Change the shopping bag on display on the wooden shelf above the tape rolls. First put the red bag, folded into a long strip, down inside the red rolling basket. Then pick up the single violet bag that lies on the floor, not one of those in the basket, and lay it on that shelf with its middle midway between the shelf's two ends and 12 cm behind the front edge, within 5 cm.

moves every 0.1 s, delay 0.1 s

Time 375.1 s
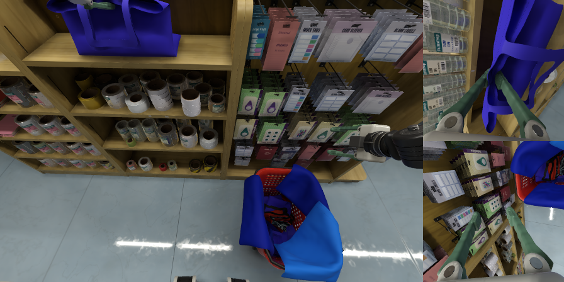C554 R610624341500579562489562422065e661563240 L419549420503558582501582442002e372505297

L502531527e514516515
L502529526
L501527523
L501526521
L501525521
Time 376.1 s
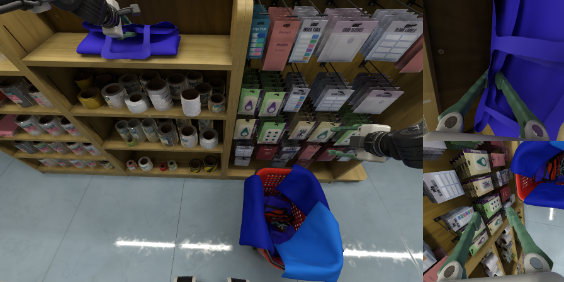C554 R610624341500579562489561422065e661563240 L420574441503558582501582442002e387521310

L500500500
hold
L500500500500500500540
L500500500500500500540
L500500500500500500540
L500500500500500500540
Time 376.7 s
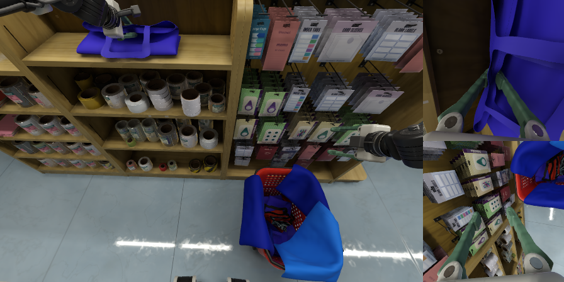C554 R610624341500579562489561422065e661563240 L420574441503558582501582442016e387521310

L500500500500500500534
hold
hold
hold
L500499498
L500493490
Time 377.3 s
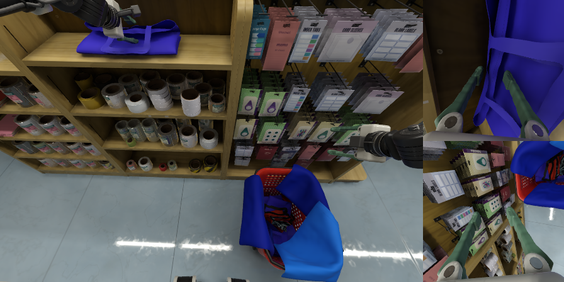C554 R610624341500579562489561422065e661563240 L420574441503558582501582442050e386521310

L499487482e484487490
L498481473
L498478467
L498476465
L498477464
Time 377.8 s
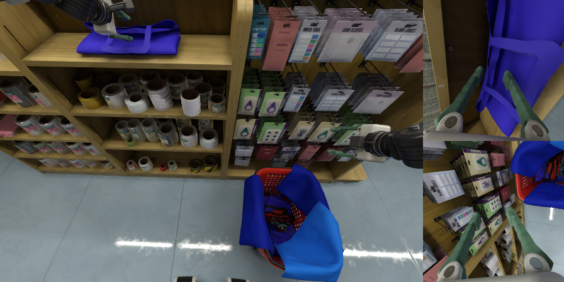C554 R610624341500579562489562422065e661563240 L420566428503557582501582443050e374514301

L498477461e477485479
L498476458e478485478
L498476456e479486477
L498479458e482488479
L498483468e487489483
